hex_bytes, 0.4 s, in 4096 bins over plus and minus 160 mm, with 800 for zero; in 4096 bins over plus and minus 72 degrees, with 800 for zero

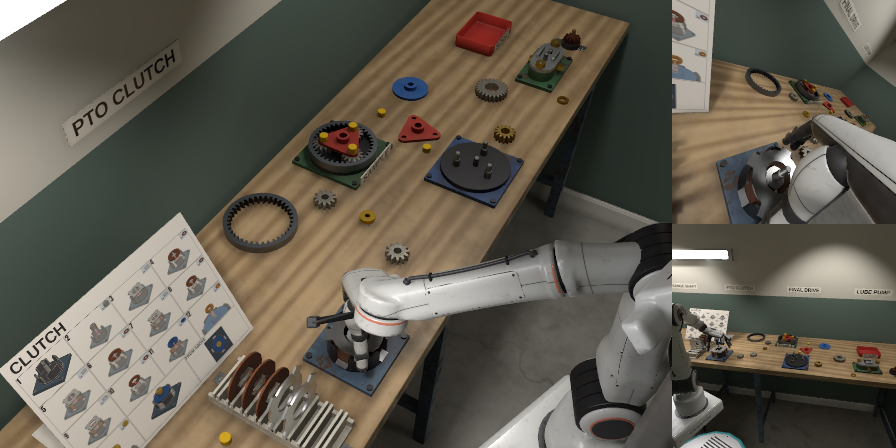R 40 1197 835, 0 100 1, -8 -1 100, 136, tips 21 -13 176, 34 146 178, 9 146 178, -14 58 93, -30 55 84. Base. Camera 1275, 0 73 68, 100 0 0

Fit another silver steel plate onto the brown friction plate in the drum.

8038018737FF8097FF000800800800800800800800800800800800800800800800800800800
